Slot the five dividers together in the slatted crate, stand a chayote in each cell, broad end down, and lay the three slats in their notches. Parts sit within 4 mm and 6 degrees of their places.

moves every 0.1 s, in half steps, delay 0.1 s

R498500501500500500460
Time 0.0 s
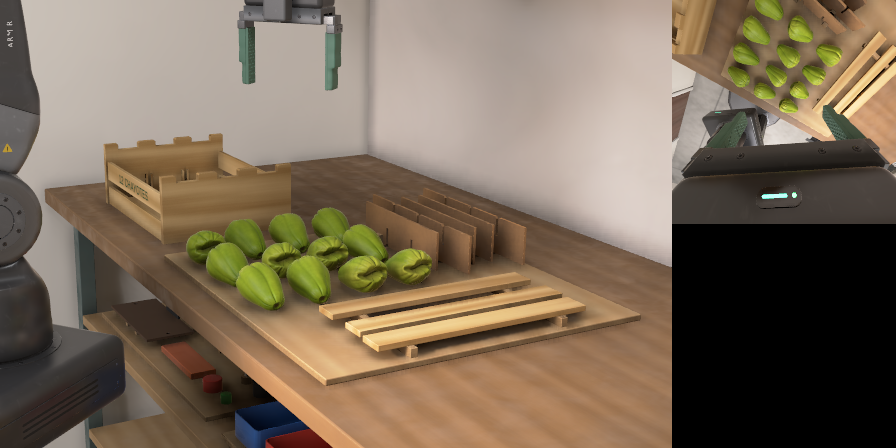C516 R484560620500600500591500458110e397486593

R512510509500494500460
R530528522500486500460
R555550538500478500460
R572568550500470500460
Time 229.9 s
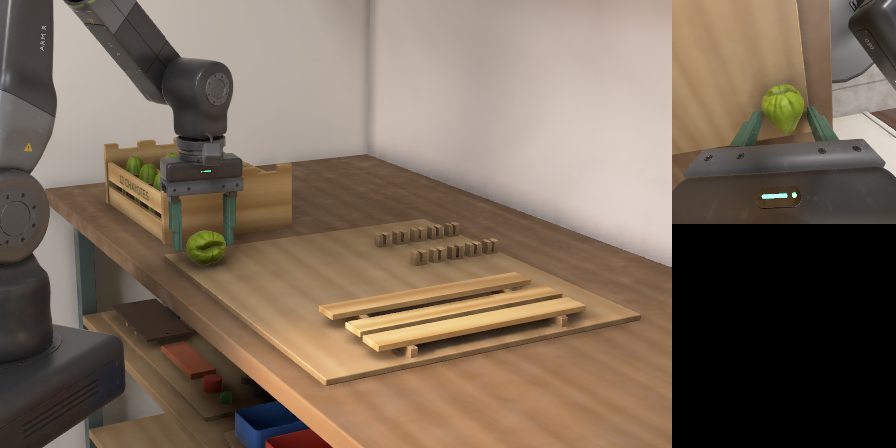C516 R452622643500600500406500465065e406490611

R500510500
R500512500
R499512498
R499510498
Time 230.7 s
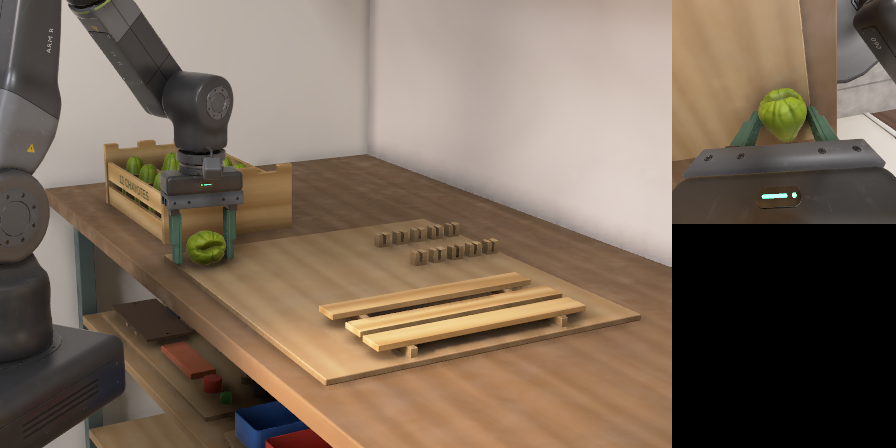C516 R452627643500600500406500465065e409491615

R500498500499500498496
hold
hold
R499500498500502500496
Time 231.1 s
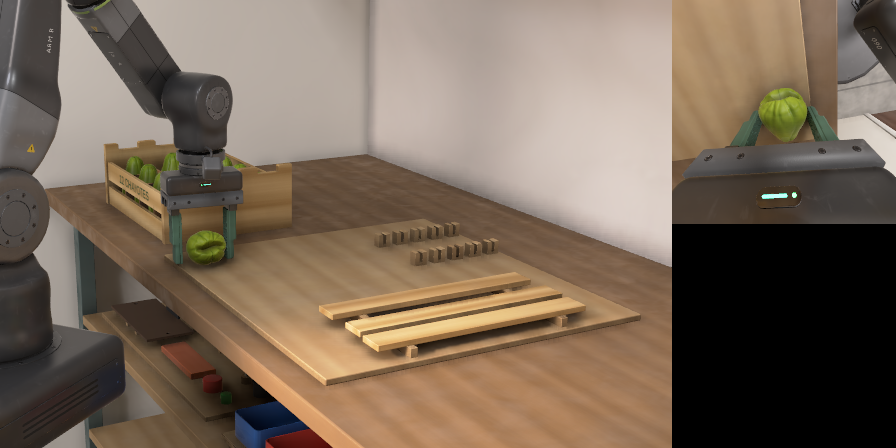C516 R452627643500600499406500465063e409491615

hold
R499500498500500500496
hold
R500500500502500499496
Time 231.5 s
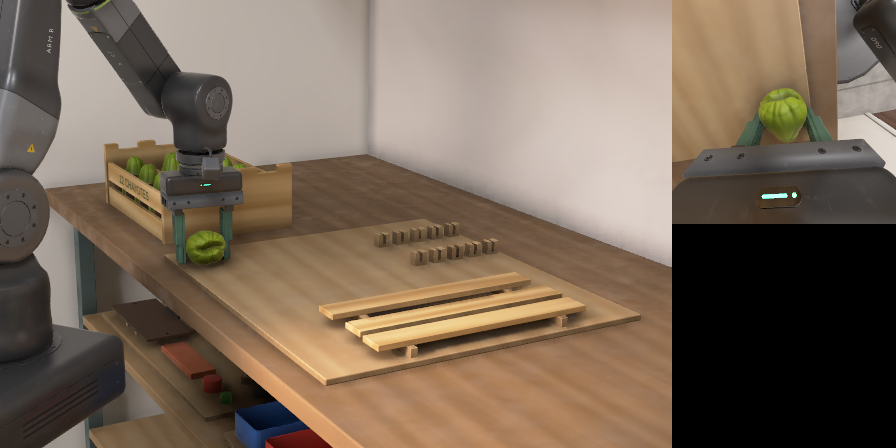C516 R452627642500600499406500466055e409491615

hold
R500500500500500500496
hold
R499500498500500500496
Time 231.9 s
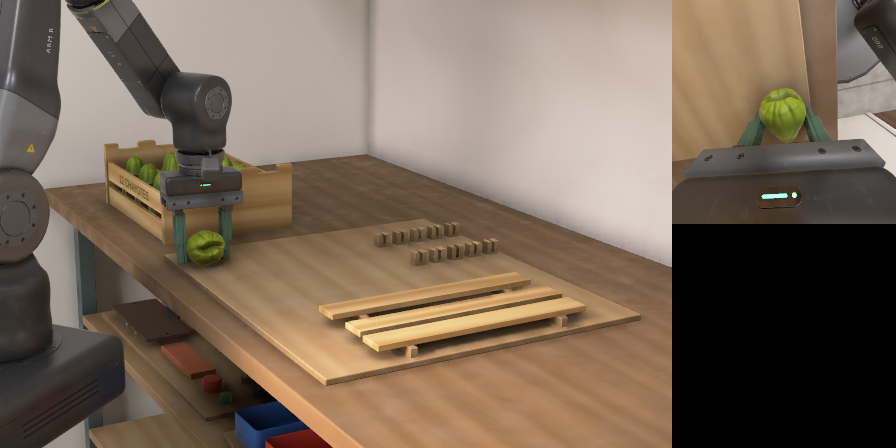C516 R452627643501600500406500466053e409491615

R499498498500500500505
R499488498
R500470500
R500458500
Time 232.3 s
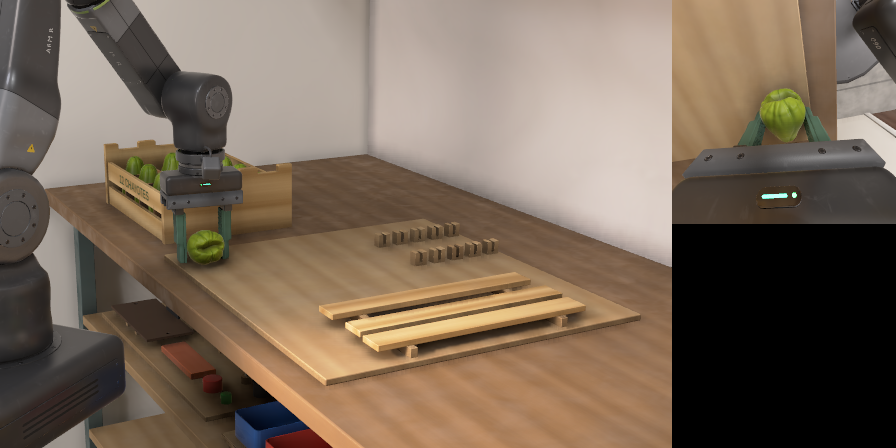C516 R452626642500600500406500466052e409491614

R499458498
R499472498
R500488500
hold
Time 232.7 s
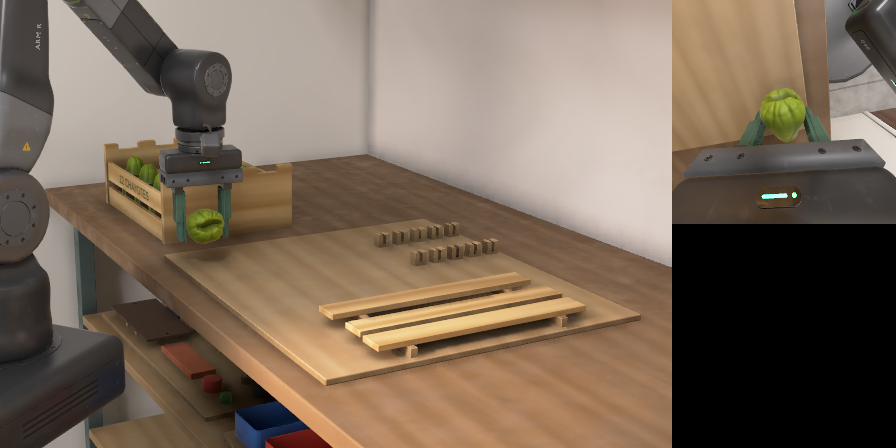C516 R452618642500600500406500466051e404489608

hold
R498494501
R497470500500498500500
R499442498500496500500
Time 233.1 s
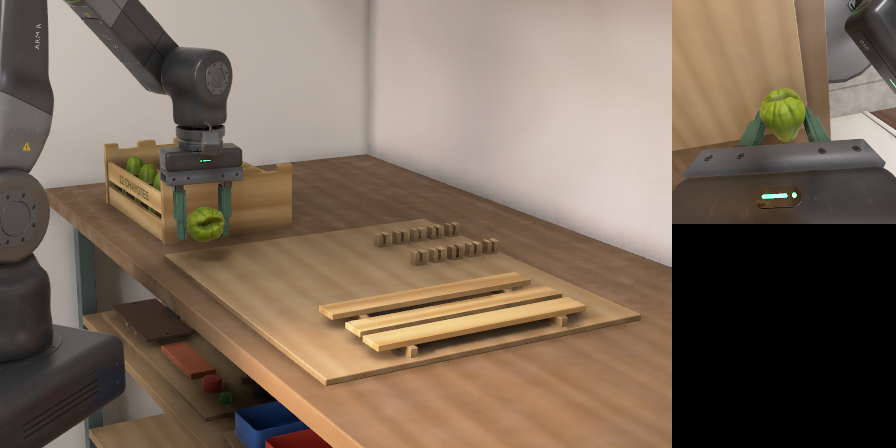C516 R452618643500600500406500466051e403489608

R499420498500496500500
R500412500500496500500
R500410500500496500500
R502414493500494500500
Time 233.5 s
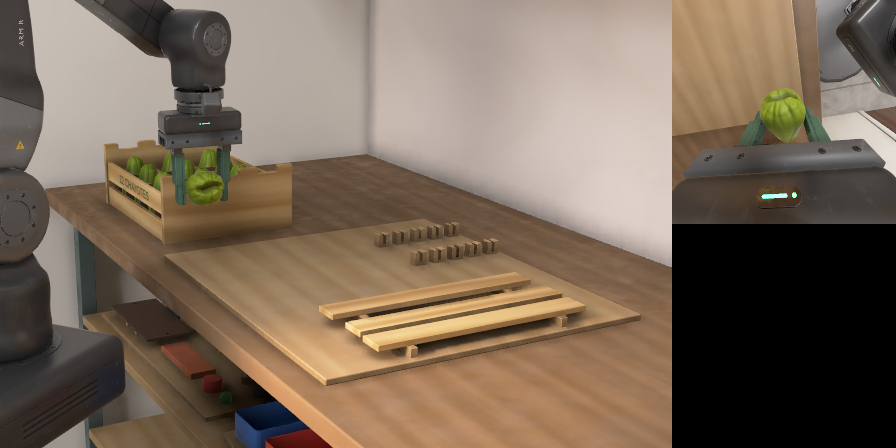C516 R452602642500600500407500463051e395487597

R514436469500494500500
R527468446500494500500
R526512452
R517546469
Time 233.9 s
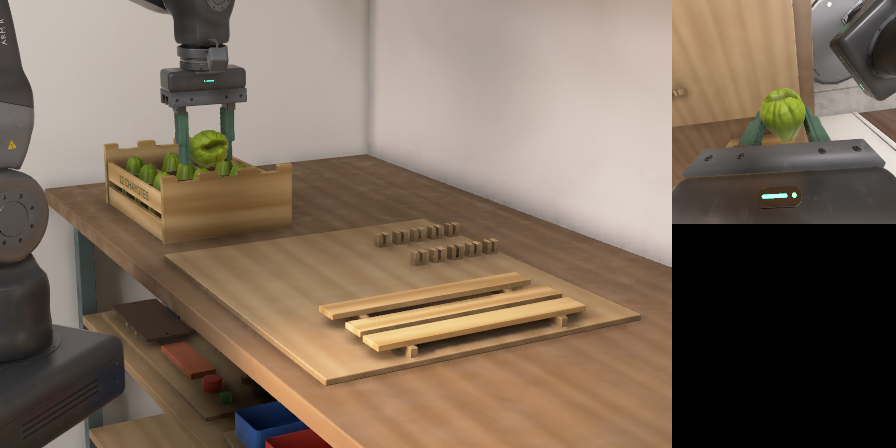C516 R455589636500600501409501459051e389486589

R507564487
R501568494
R499568498
R500564500500500500500
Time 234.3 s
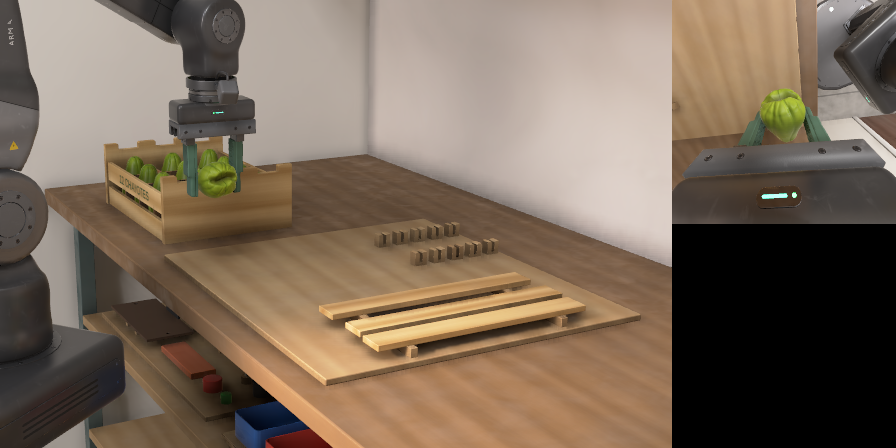C516 R457601632500600500409500458051e394486594

R500554500
R497540500
R497520500
hold
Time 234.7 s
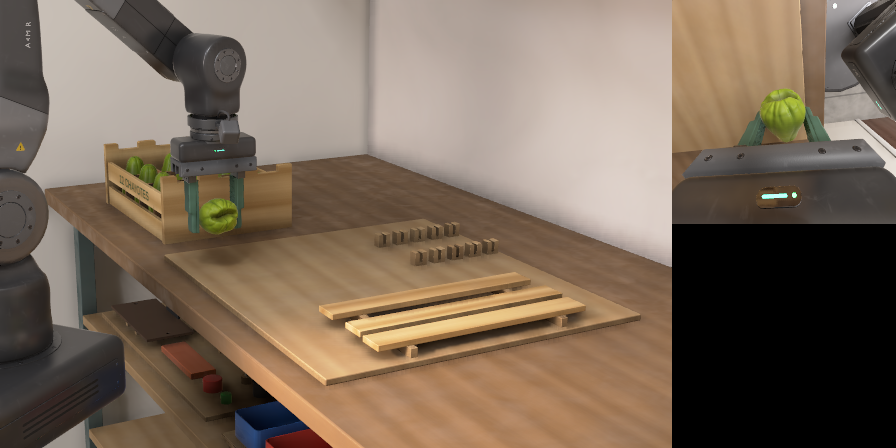C516 R457613632500600500409500458051e401487601

hold
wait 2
R500502500
R500506500
R500510500
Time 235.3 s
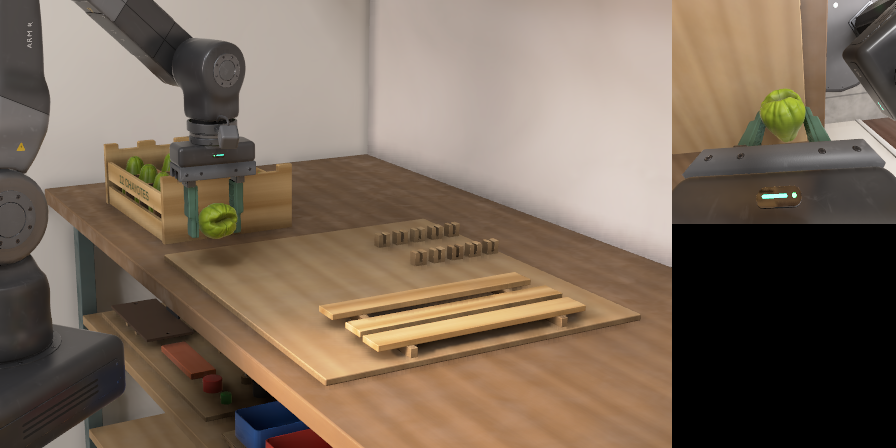C516 R457614632500600500409500458051e402488602

R500510500
R499510498
R497510500
R498510501
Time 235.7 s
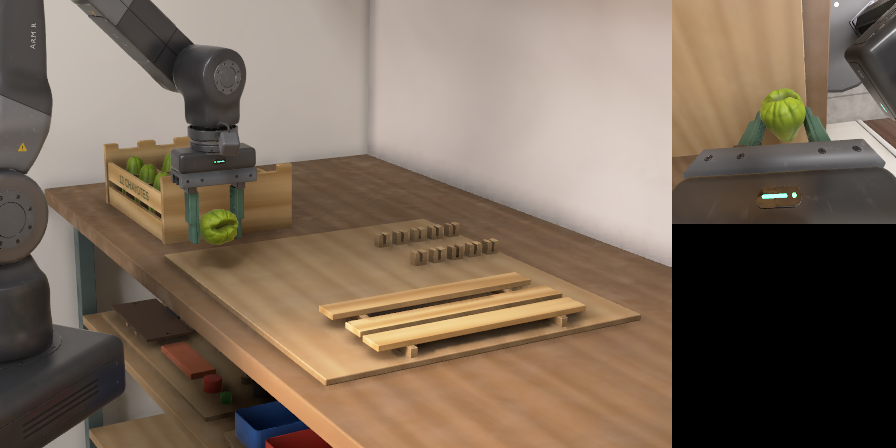C516 R457616632500600500409500458051e404488603

R500510500
R499510498
R499510498
R498510501
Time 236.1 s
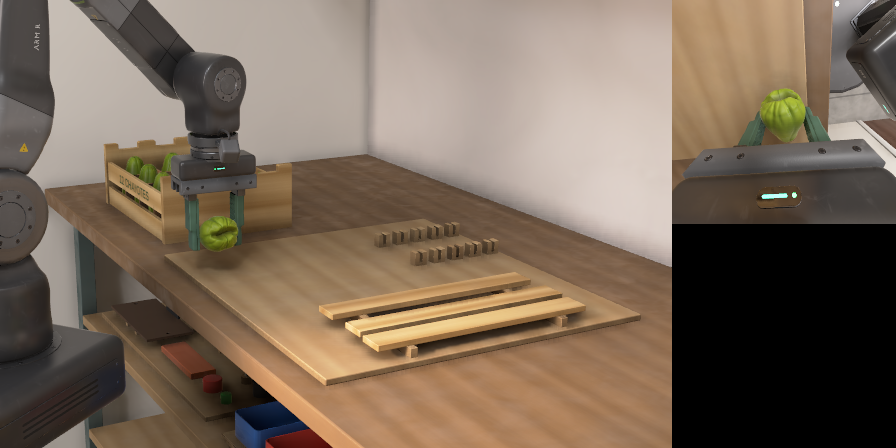C516 R457619632500600500409500458051e405488605

R498510501
R499510498
R499510498
R500510500
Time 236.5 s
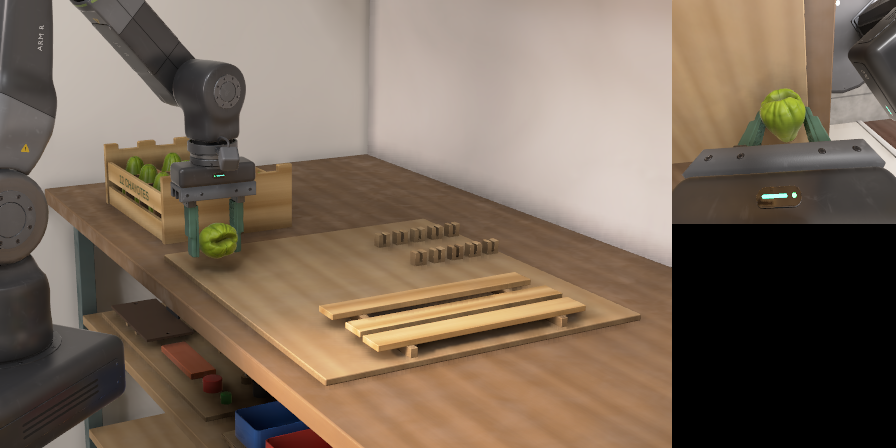C516 R457621632500600500409500458051e407489607

R500510500
R500510500
R497510500
R497510500
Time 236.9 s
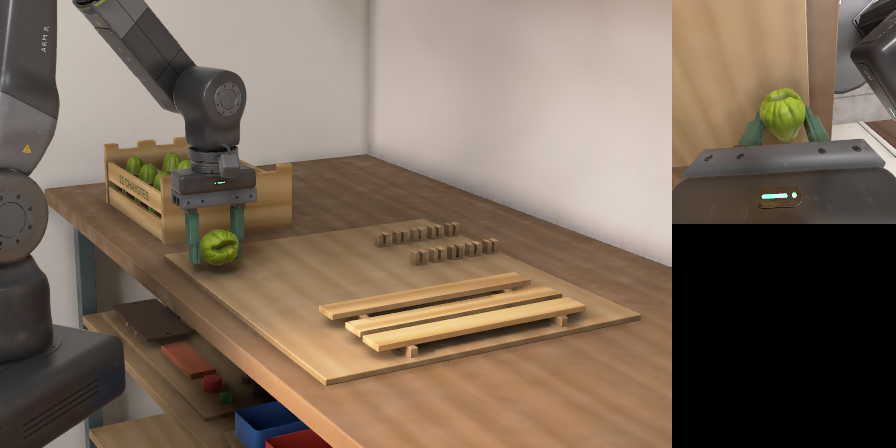C516 R457624632500600500409500458051e409490609

R499510498
R500510500
R500512500
hold
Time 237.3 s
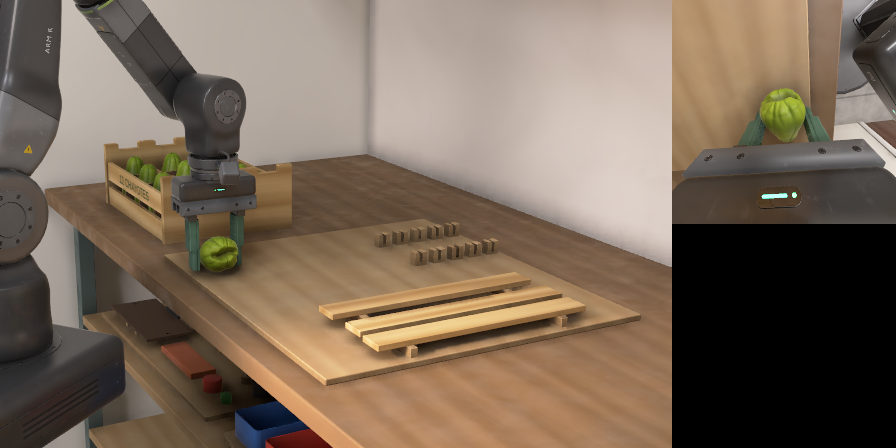C516 R457626632500600500409500458051e411490611

R500498500
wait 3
R497498500
hold
R499500498500500500514
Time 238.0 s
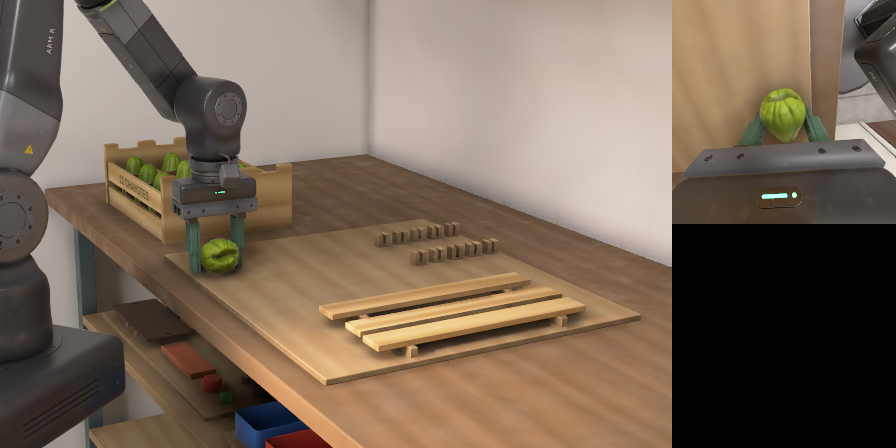C516 R457627632500600500409500458051e412491611

hold
hold
hold
hold
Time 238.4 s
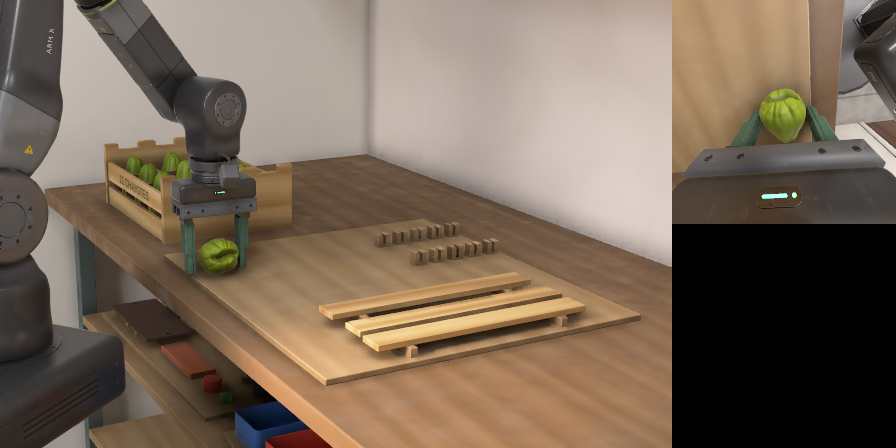C516 R457627632500600500409500458065e412491611

R497480500
R497456500
R499438498
R499432498
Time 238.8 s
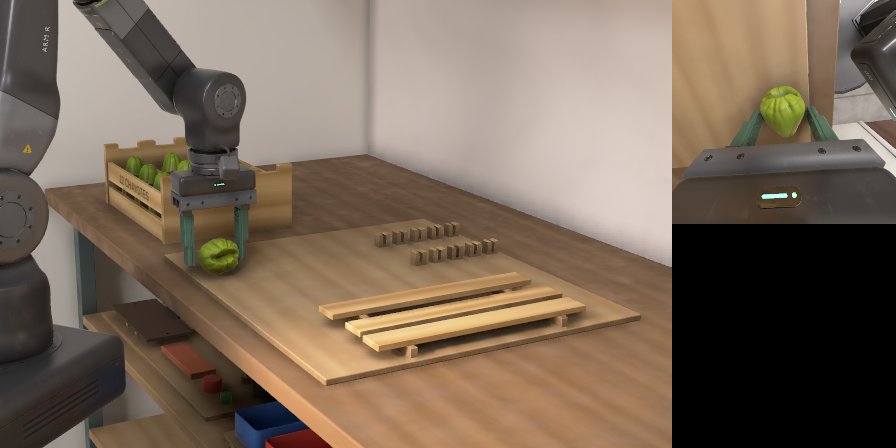C516 R457623632500600500409500458065e408489608

R499430498
R499432498
R500440500
R500454500
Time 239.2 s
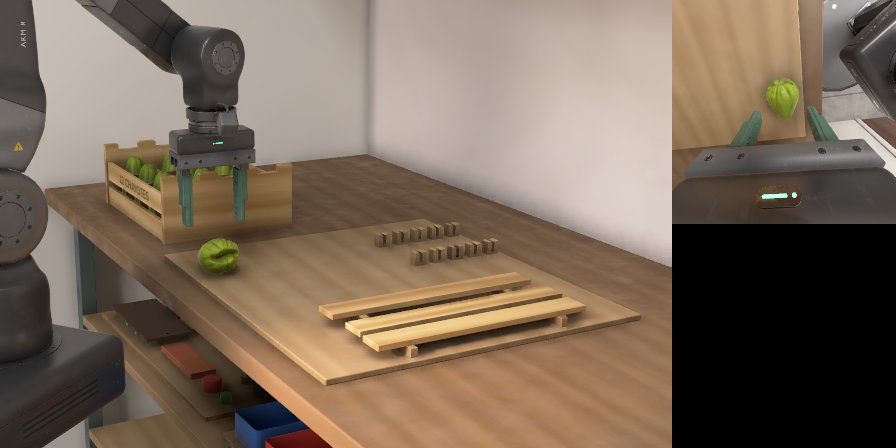C516 R457608632500600500409500458065e398487598

R498472501
hold
hold
hold
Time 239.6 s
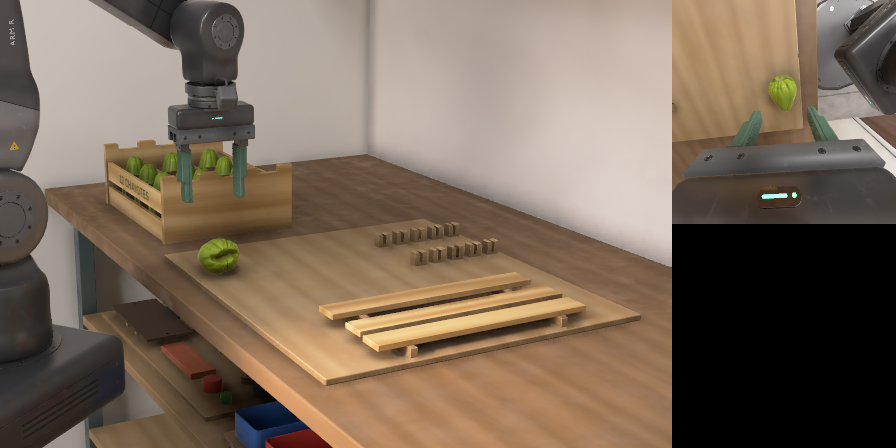C516 R457601632500600500409500458065e394486594

R499500498
hold
R499500498
R499500498
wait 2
R496508508485498494500
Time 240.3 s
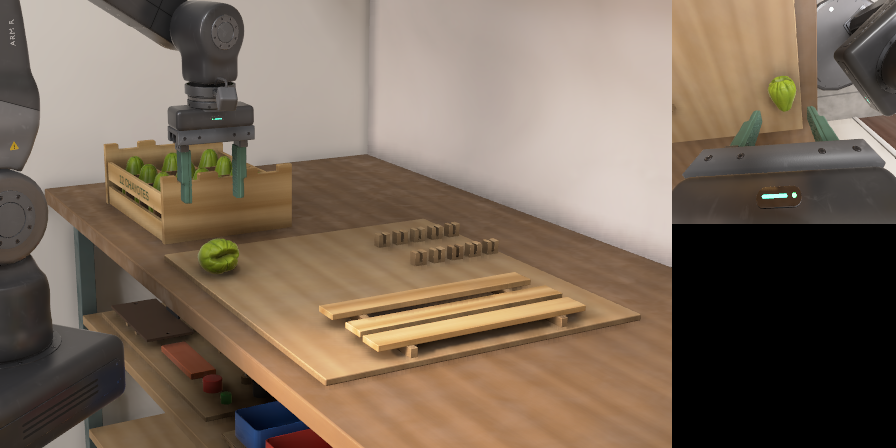C516 R457601631500600500409500458065e394486594

R491518517472496486500
R485524527464494483500
R485522527461494479500
R489518521469496483500
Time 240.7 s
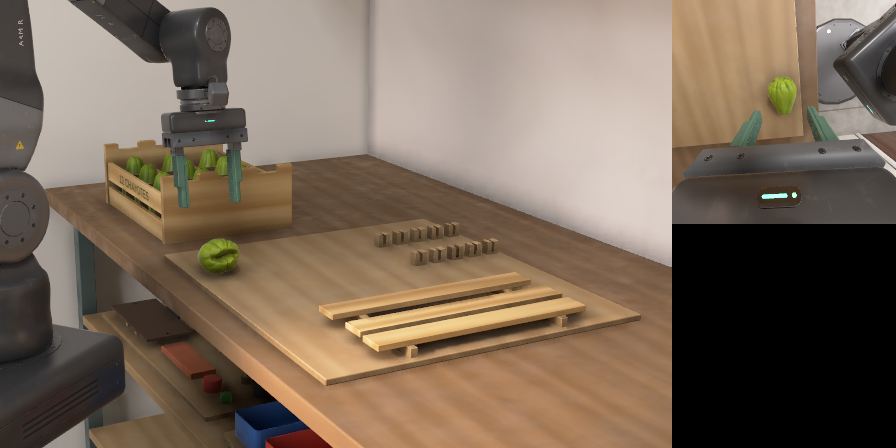C516 R455604635508598483410500456065e397487600

R493510513480498490500
hold
R499502498497500500500
R499500498
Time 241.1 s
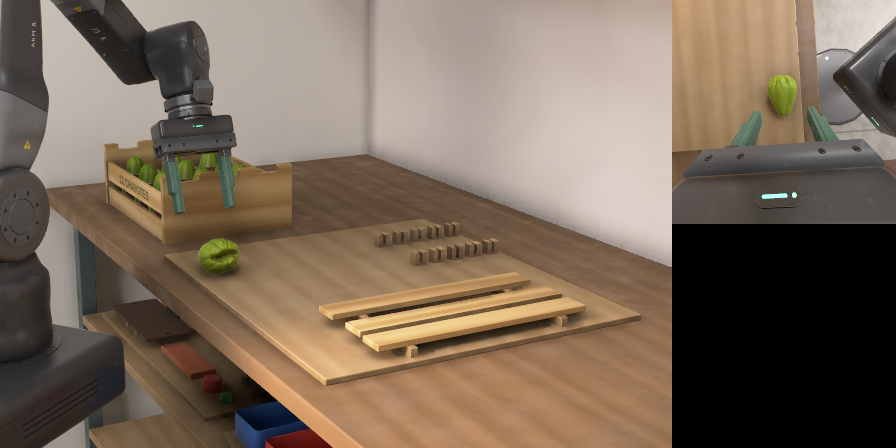C516 R454607638517593467411500454065e400488609

hold
hold
hold
R505528491495498496500
R510556480491498495500
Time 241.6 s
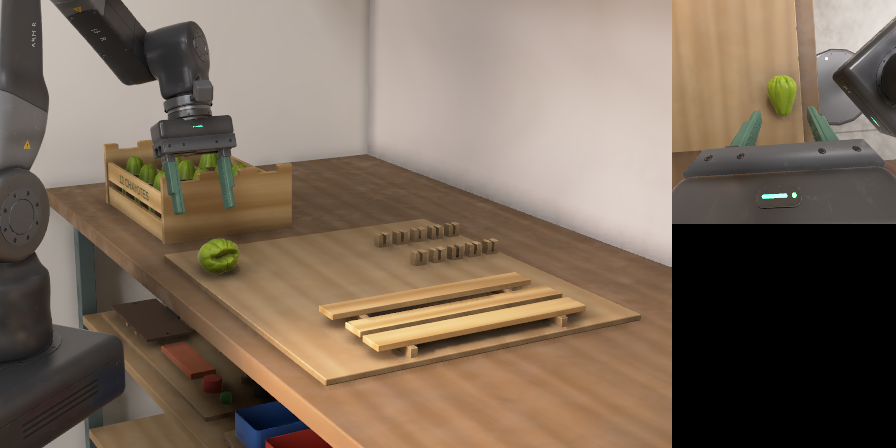C516 R453607638517593466411500454065e400488609

R512568476488498494500
R513562477489500493500
R509550483492500493500
R505534486495500496496
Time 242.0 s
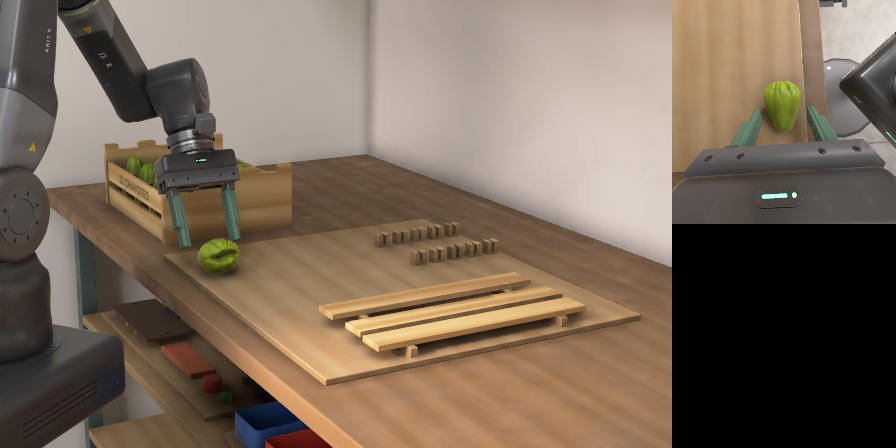C516 R456620634521589459411500454065e407492621

R501518492
hold
hold
hold
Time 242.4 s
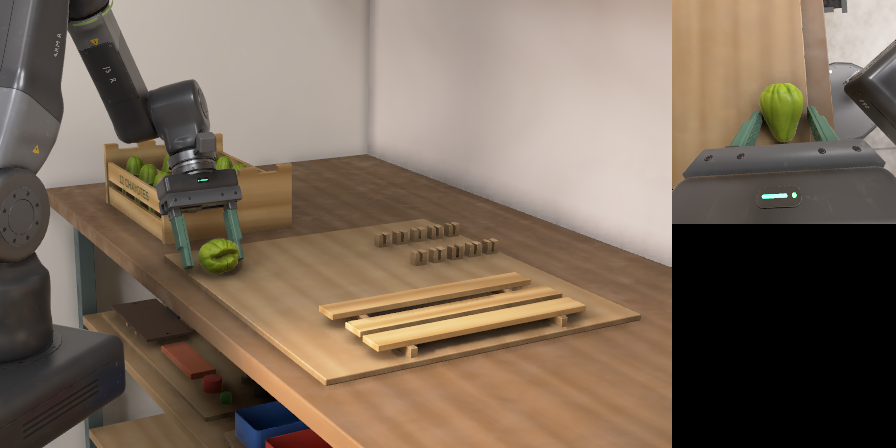C516 R457625632522588457411500454065e410494626

R500498500500500500496
hold
R500500500500500500496
R499500498
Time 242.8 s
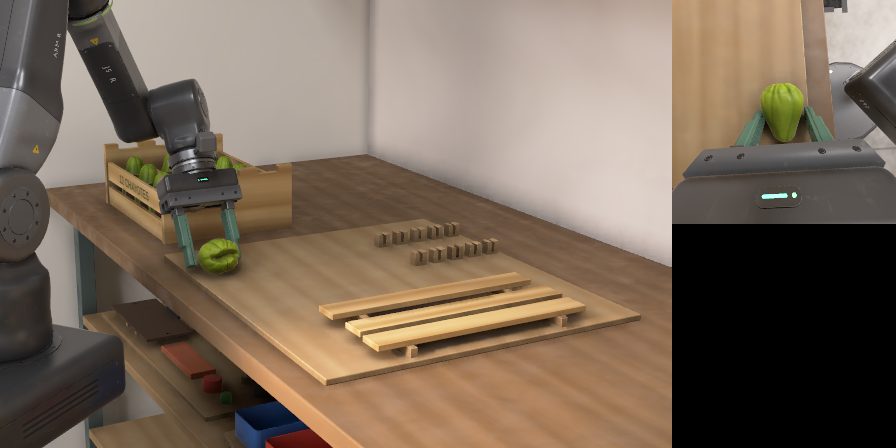C516 R457625632523588457411500454057e410494626

R499500498500500500496
hold
R499498498500500500496
hold
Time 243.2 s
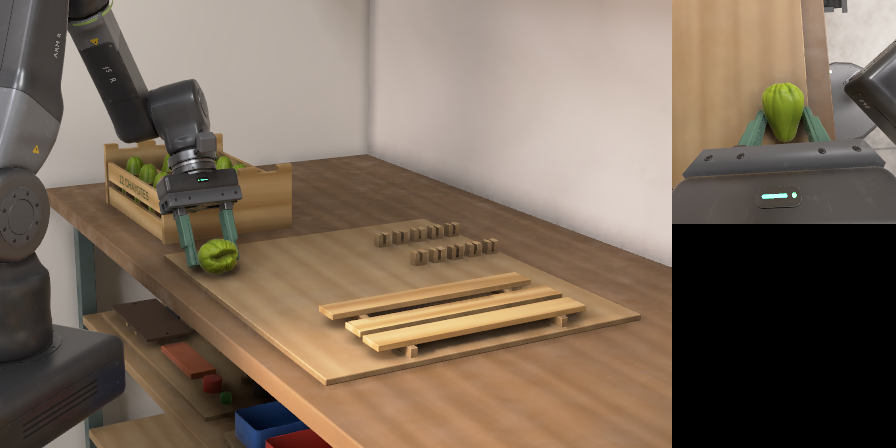C516 R457625632522588457411500454051e410494626

R500498500500500500496
R500500500500500500505
hold
R499498498
R497496500507498502500
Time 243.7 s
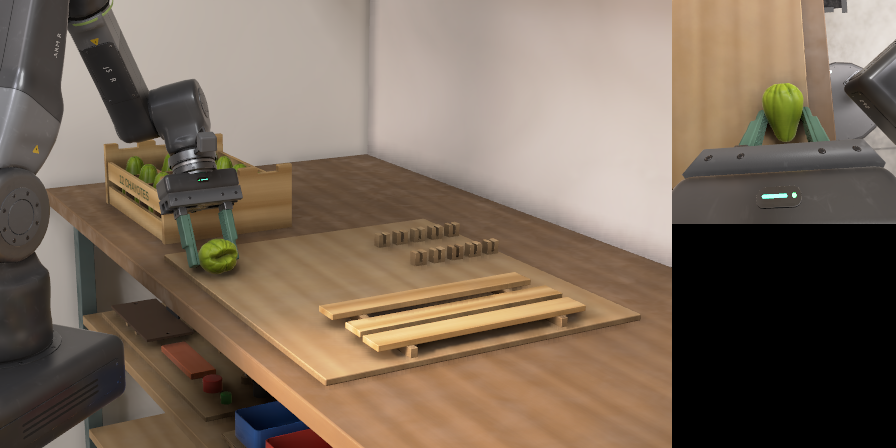C516 R457625632522588457411500454049e410494626

R498490501515500506500
R498484501525500513500
R497480502537500522500
R496480501548500526500
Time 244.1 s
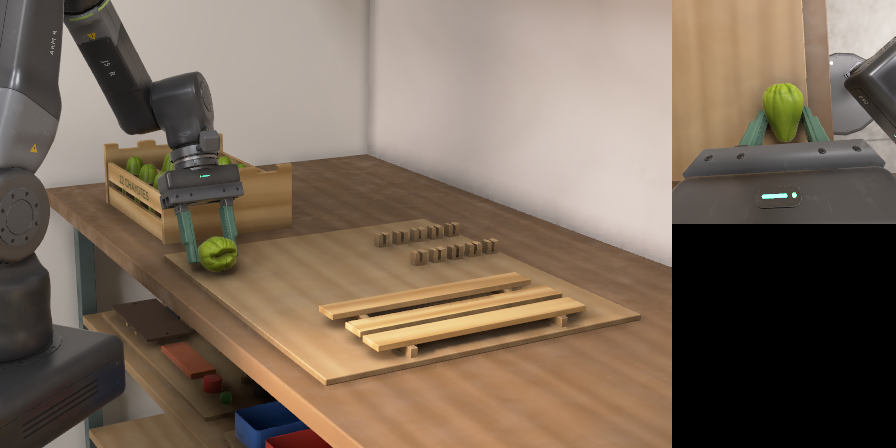C516 R457623632518593467412500453049e408492619

R497482502555500528500
R498484504555500528500
R498484504556500530500
R496484505556500530500
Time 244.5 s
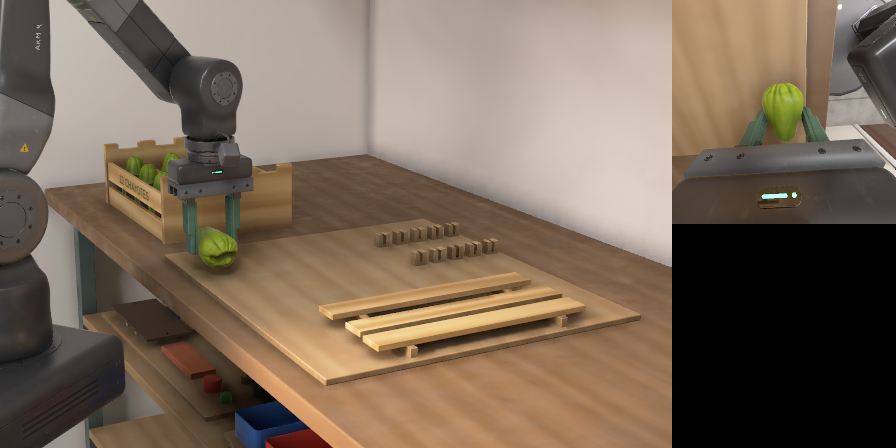C516 R456620633498600505411500453049e406488605

R498484504556500530500
R498486504557500531500
R497486502557500531500
R498488501559500530500
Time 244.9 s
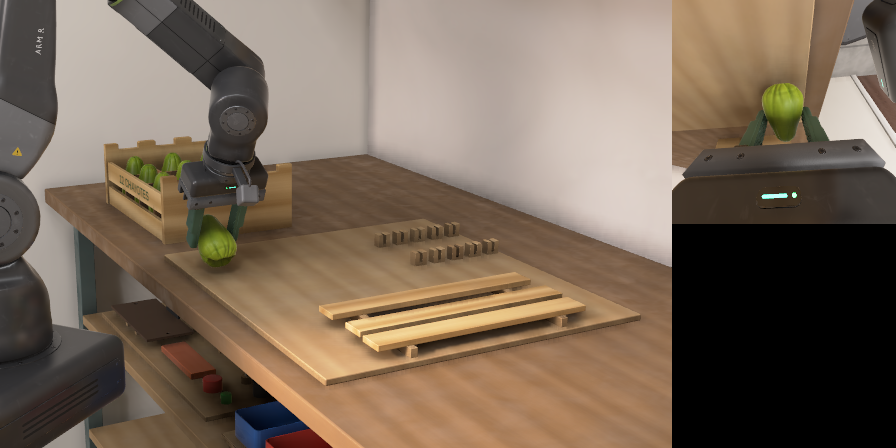C516 R456617633477586545411500454049e415490600

R500492500558500529500
R500500500552500525500
R497506500546500523500
R497506500532500518500
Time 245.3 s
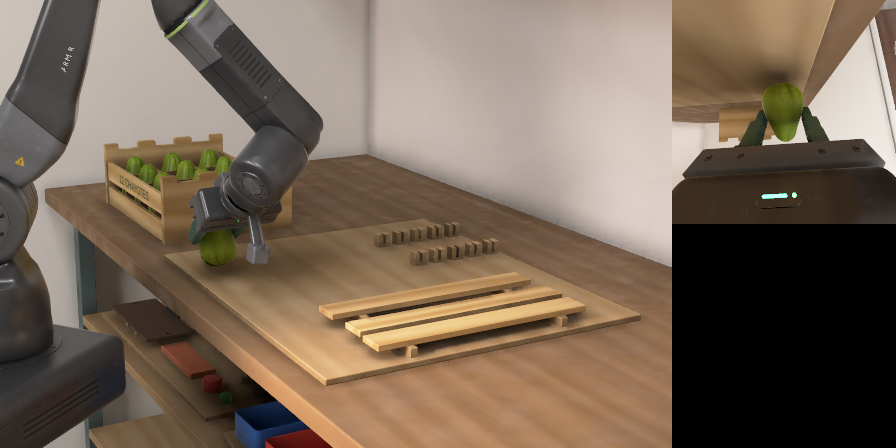C516 R456615634462555575411501455049e438498595

R499504498519500511516
R497502500508498504500
hold
R496500501500500500500
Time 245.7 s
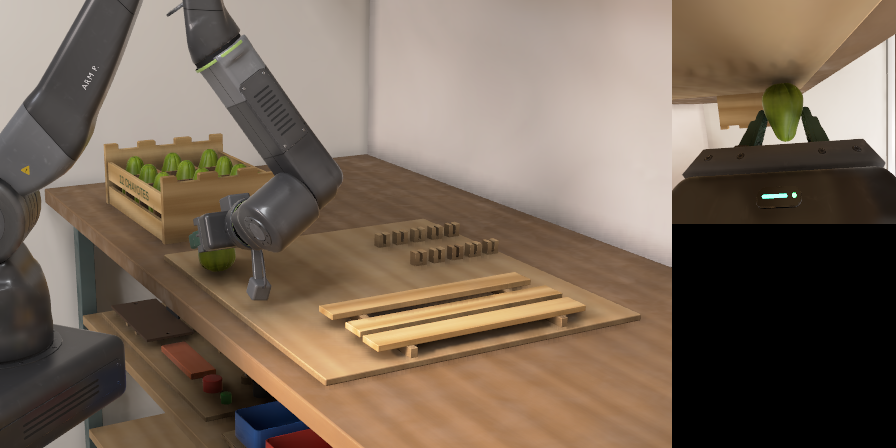C516 R456616633458538583411501455049e451505592

hold
hold
hold
R500498500492500496500
